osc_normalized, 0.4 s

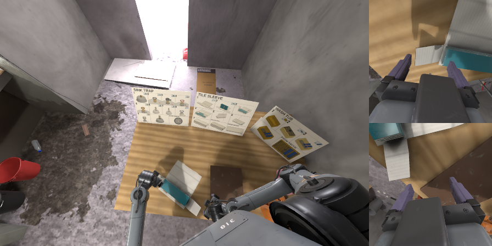R 26 -104 73, 0 0 -100, 49 -87 0, 94. L 305 135 79, 0 0 -100, -87 -49 0, 94. Base. Camera 213 -27 989, 36 -18 -91, -45 -89 0

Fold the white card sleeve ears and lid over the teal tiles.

[0.042, 0.021, -0.107, 0.000, 0.000, 0.000, -1.00, -0.008, 0.007, -0.125, -0.017, -0.021, -0.010, -1.00, 0.000, 0.000, 0.000]
